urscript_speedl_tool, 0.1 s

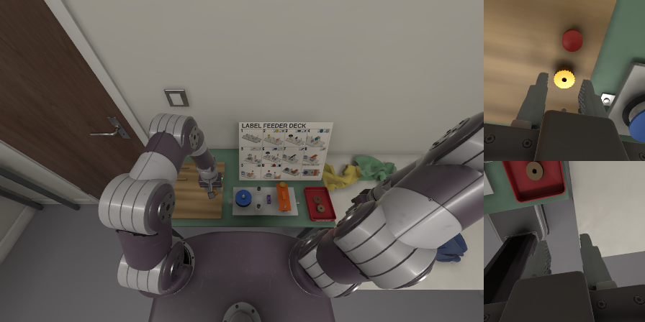R 403 634 211, 0 100 1, 100 0 1, 39. L -133 779 378, 0 100 0, 100 0 0, 40. Base. Head 0 55. Camera 1679, 0 82 57, 100 0 0

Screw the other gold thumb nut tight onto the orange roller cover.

speedl(in_tool([0.000, 0.000, 0.000, 0.00, 0.00, 0.00]), a=5) # right
rq_move(150) # right
speedl(in_tool([-0.001, 0.000, 0.038, 0.00, 0.00, 0.00]), a=5) # left
rq_move(147) # left
set_base([0.000, 0.000, 0.00])
set_head([0.00, 0.00])
